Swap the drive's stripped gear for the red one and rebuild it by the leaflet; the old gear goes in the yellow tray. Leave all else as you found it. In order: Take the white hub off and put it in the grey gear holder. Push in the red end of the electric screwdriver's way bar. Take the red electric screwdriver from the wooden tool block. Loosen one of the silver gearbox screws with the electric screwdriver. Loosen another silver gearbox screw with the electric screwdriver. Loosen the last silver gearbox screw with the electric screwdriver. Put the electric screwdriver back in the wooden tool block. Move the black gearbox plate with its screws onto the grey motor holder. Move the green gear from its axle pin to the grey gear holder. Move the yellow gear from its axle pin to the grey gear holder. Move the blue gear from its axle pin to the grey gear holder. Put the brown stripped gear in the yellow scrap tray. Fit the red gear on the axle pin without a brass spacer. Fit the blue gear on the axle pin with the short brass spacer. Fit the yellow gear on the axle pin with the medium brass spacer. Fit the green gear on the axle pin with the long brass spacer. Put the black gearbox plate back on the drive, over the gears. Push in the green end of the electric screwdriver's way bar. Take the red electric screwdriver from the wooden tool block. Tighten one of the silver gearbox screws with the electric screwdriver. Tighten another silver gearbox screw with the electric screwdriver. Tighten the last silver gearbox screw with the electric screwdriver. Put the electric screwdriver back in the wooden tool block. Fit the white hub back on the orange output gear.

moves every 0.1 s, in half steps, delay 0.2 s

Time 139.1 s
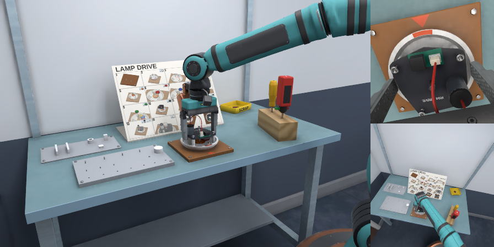C518 R509589487500600500412500453103

R501388498
R504386500500502500500
R512404504498506499500
R535420512498510499500
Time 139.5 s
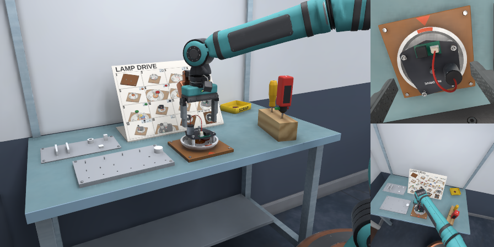C518 R509574487499600500412500453103

R565426523500514500500
R596424533500514500500
R615428537500514500500
R624432541500514500500
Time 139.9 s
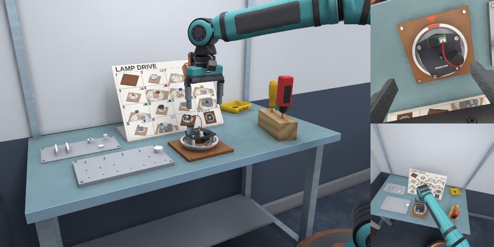C518 R518561491499600500409499459103

R625436543501512498500
R626440545501512498500
R628442545501510498500
R630446545501512498500
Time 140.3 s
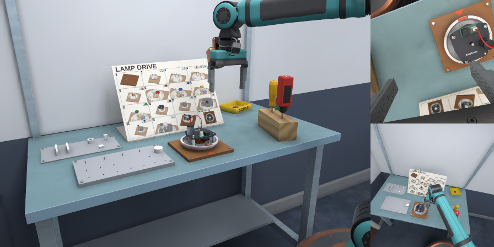C518 R538550498499600500406499466103

R632448546501512498500
R632450546501512498500
R635454545501514498500
R625464542502516499500
